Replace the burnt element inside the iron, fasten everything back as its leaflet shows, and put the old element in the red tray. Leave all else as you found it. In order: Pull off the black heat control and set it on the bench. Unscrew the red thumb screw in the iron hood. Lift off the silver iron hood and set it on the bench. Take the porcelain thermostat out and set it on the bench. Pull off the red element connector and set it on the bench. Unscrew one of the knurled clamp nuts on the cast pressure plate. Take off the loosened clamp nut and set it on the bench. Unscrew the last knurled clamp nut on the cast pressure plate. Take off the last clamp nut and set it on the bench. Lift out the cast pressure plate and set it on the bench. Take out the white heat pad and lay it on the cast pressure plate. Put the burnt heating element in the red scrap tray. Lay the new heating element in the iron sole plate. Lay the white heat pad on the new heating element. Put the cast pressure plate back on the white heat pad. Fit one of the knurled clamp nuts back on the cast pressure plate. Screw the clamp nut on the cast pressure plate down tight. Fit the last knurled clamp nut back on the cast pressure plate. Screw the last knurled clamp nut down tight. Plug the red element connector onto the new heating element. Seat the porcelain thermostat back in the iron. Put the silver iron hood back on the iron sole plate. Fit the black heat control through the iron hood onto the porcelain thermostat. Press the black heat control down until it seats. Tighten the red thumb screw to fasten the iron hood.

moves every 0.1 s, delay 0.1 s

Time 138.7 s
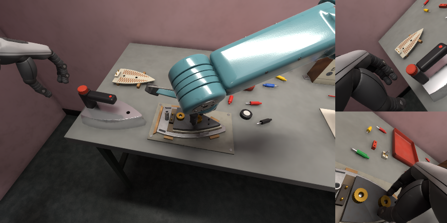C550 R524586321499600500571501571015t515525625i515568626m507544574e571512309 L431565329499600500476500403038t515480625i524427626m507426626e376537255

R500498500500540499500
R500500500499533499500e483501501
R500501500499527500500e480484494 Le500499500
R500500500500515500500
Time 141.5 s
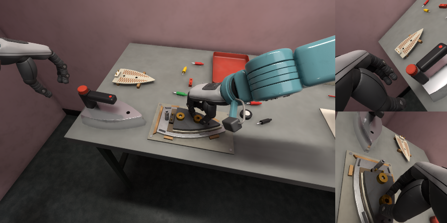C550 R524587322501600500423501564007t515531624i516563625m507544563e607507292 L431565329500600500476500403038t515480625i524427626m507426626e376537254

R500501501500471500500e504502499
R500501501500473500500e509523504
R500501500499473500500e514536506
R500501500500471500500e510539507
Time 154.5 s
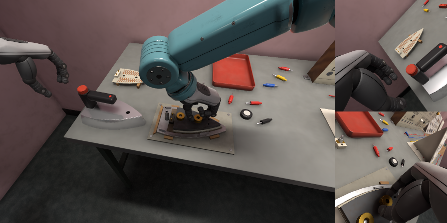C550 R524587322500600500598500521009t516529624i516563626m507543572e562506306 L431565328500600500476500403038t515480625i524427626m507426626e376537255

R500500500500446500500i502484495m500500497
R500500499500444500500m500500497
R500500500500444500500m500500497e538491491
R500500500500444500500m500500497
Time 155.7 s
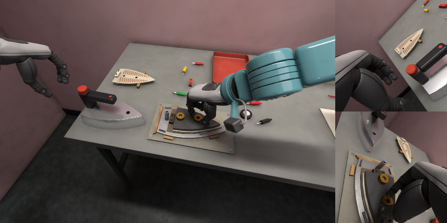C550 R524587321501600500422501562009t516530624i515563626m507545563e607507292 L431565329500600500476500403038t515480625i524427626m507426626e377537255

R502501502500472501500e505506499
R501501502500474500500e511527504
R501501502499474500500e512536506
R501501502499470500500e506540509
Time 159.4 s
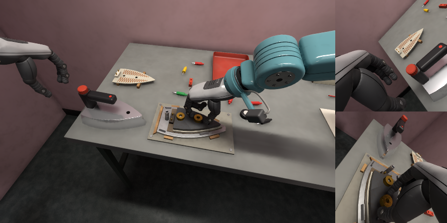C550 R524587321501600499418501558016t516525624i515569626m506543573e613520293 L431565329500600500476500403038t515480625i524427626m507426626e376537255

R500499502501547500500
R499500501501553500500
R499500501501556500500e452493529
R499500501501557500500
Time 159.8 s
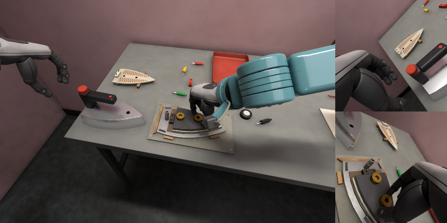C550 R524587321500600499476501597016t516525624i515569626m506543574e599520302 L431565329499600500476500403038t515480625i524427626m507426626e376537255

R500500501500557500500e444497523
R500501499499557499500e444492517
R500500499499557498500e444476508
R500499499500557498500e447468500
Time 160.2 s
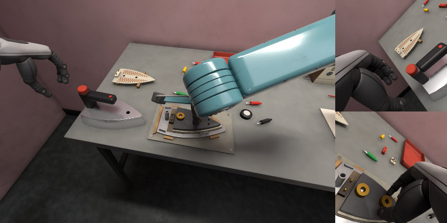C550 R524586321499600499555501584016t516525624i515569626m506543574e577515309 L431565328499600500476500403038t515480625i524427626m507426626e376537254

R500499500500557499500e454473496
R500500500500555499500e463483496
R500500501500538500500e475488495
R499499501500516500500
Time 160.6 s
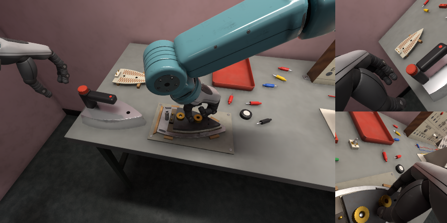C550 R524586322500600500598500520016t516525624i515569626m506543574e562507307 L431565329499600500476500403038t515480625i524427626m507426626e377537255

hold
hold
hold
R500502500t500504500i500494500
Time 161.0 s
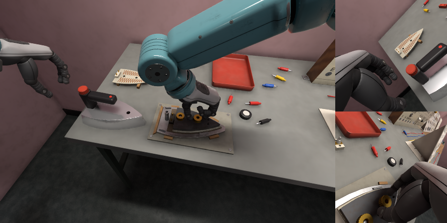C550 R524587322500600500599500513016t516525624i515569626m506543574e561507307 L431566329500600500476500403038t515480625i524427626m507426626e376537255

R500503499t500505500
R500503499i500494500
R500501500500499500500t499504500i500493500
R500501500500498500500t499501500i500496499
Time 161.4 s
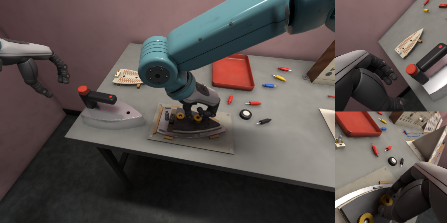C550 R524588322500600500599500513010t516529624i515564626m506544574e561507307 L431566329500600500476500403038t515480625i524427626m507426626e376537255

R500501500500493500500t500507498i501490497m500500498
R500501500500475500500t501513496i502485495m500500497
R500500500500456501500t502515495i503484494e516489495
R500500500500446500500t501516495i503483494m500500497
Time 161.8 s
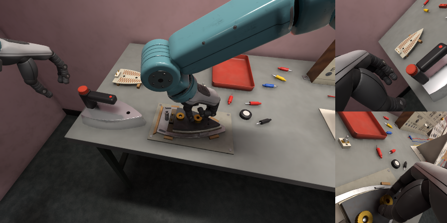C550 R524588322500600500593500538008t516530624i515562626m506544572e564505306 L431566329500600500476500403038t515480625i524427626m507426626e377537255

R500500500500444500500m500500497e532487492
R500499500500444500500m500500497
R500499500500444500500m500500497e547496489
R500500500500444500500e552500486
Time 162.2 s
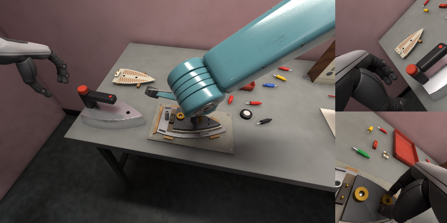C550 R524587322500600500536500593008t516530624i515562625m507544569e580501303 L431565329500600500476500403038t515480625i524427626m507426626e376537254

R499500499500444501500m500500497e561513484
R500500499499443501500
R501500500499445500500m500500497
R501500500500454500500
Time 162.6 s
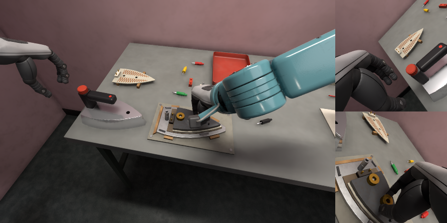C550 R524587321500600500455501589007t516531624i515562626m507544566e602505295 L431565328500600500476500403038t515480625i524427626m507426626e376537254

R501500500500463501500m500500497e512493487
R501500500499468501500
R501500500499471500500e493482495
R501500501500475500500e499499500
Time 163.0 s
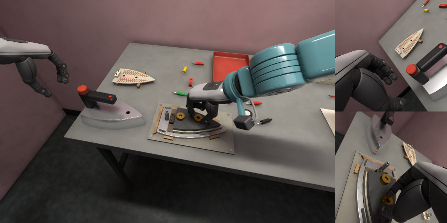C550 R524587321500600500418500557007t516531624i515563626m507544563e605502291 L431565329500600500476500403038t515480625i524427626m507426626e376537254

R500500502500477500500e511521504
R500500501499477500500e519538506
R500500501499476500500
R501500500500469499500e508544510
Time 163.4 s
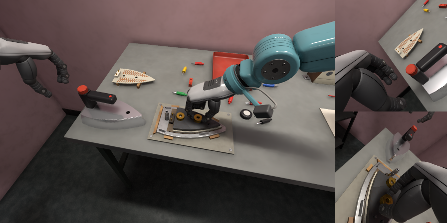C550 R524587321500600500402500521007t516531624i515562626m507544563e609513293 L431565329500600500476500403038t515480625i524427626m507426626e376537254

R501500500500458500500e499549515
R501500501500450500500
R501500500500446500500
R500500500500444500500
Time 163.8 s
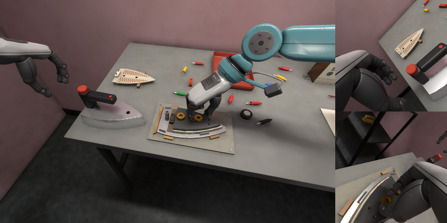C550 R524587322500600500409500460007t516531624i515562626m507544563e604529301 L431565329500600500476500403038t515480625i524427626m507426626e376537255

R500500500500443500500e456507524
R500500500500443500500
R500500500501443499500e450495518
R500500500501454499500
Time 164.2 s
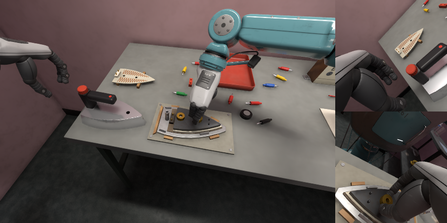C550 R524587321499600499468499405007t516531624i515562626m507544563e585531310 L431565329499600500476500403038t515480625i524427626m507426626e377537255

R500499500500475499500
hold
hold
hold
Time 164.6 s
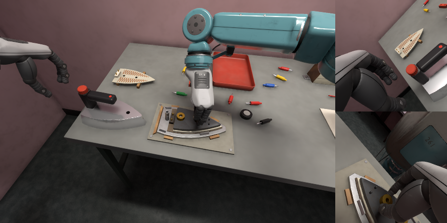C550 R524587321499600499500499400007t516531624i515562626m507544563e580530311 L431565329499600500476500403038t515480625i524427626m507426626e376537254

Rt500508498i502490497m500501500
R500500500501501500500t500501500i500499500m500501500
R500498500501503500500t500499500i500501500m500499500
R500496501500507500500t500499500i500502500m500499500
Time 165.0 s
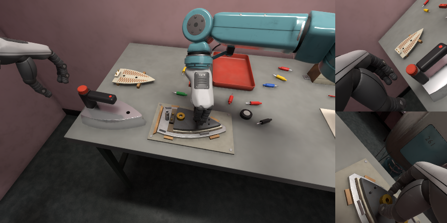C550 R524587321500600500498500400010t517529624i515564626m507545563e580530311 L431565329500600500476500403038t515480625i524427626m507426626e376537255

R500497501500525500500t500498500i500502500e518495495
R500499500500545500500t500498500i500502500
R501500500500555500500t500497500i500503500e546496483
R501500500500557500500i500502499
